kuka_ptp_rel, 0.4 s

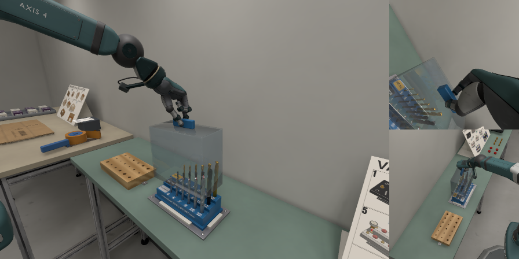R joints 39 5 106 24 -34, 489 -350 297, -3 -41 -91, 98 -20 5, 0, tips 16 36 124, 16 57 126, 7 45 64. Torso joints 618. Base. Camera 15 -613 460, 85 40 -33, 44 -90 2

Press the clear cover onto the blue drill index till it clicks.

PTP_REL {A1 0.10, A2 1.41, A3 3.01, A4 -4.42, A5 -0.07}
GRIP(0.0)
